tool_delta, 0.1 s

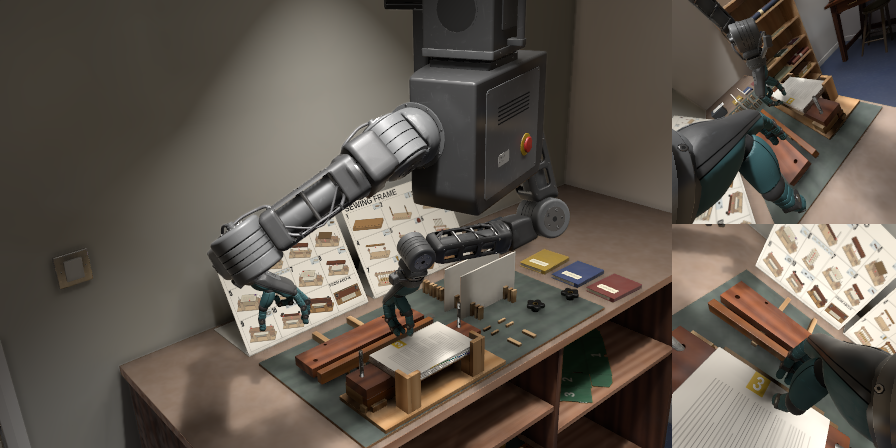R 109 934 1523, 21 94 -26, -58 33 74, 21, tips 15 28 124, 24 65 125, 6 65 125, -10 40 66. L -177 859 1469, 0 100 0, -95 0 -30, 86, tips 15 4 124, 24 -97 125, 6 -97 125, -10 -40 66. Base. Camera 1059, -2 39 92, 100 6 0

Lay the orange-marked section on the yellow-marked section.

R496509483498494480495t500502500i500498500m500498500r500500500 L500500500t500500500i500500500m499500500r500500500 B500500500
